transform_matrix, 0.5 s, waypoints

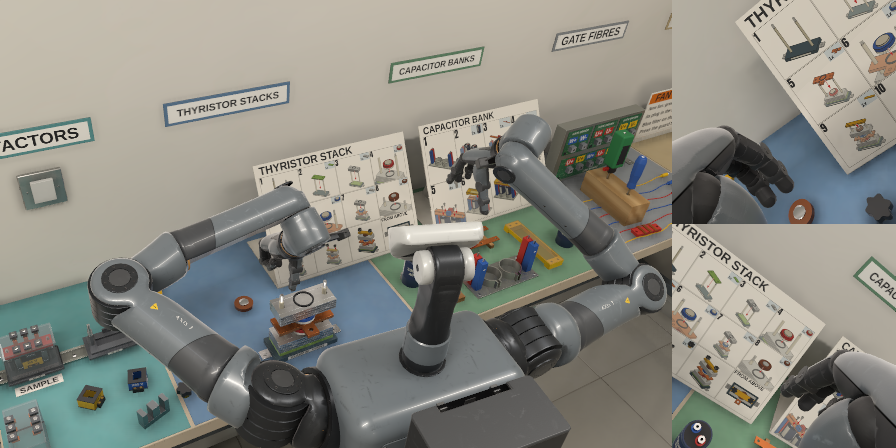R 460 -352 320, 0 0 -100, 100 0 0, 96, tips 17 -13 122, 29 106 123, 6 107 125, -18 107 121. L 498 52 172, 1 0 -100, -98 -19 -1, 58, tips 17 -9 124, 27 -84 125, 6 -83 125, -13 -40 67. Base. Camera -465 414 1126, 70 -35 -62, -39 -92 7
right matrix: 0.000 1.000 0.001 0.460 1.000 0.000 0.000 -0.352 0.000 0.001 -1.000 0.320; gripper: 0.096; thumb: 0.017 -0.013 0.122; index: 0.029 0.106 0.123; middle: 0.006 0.107 0.125; ring: -0.018 0.107 0.121
left matrix: 0.185 -0.983 0.007 0.498 -0.983 -0.185 -0.003 0.052 0.005 -0.007 -1.000 0.172; gripper: 0.058; thumb: 0.017 -0.009 0.124; index: 0.027 -0.084 0.125; middle: 0.006 -0.083 0.125; ring: -0.013 -0.040 0.067
base: 0.000 0.000 0.000

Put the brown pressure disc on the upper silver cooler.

right matrix: 0.000 1.000 0.000 0.460 1.000 0.000 0.000 -0.352 0.000 0.000 -1.000 0.320
left matrix: 0.316 -0.949 0.008 0.569 -0.949 -0.316 0.002 0.098 0.001 -0.008 -1.000 0.100; gripper: 0.056; thumb: 0.017 -0.010 0.123; index: 0.027 -0.082 0.124; middle: 0.006 -0.082 0.125
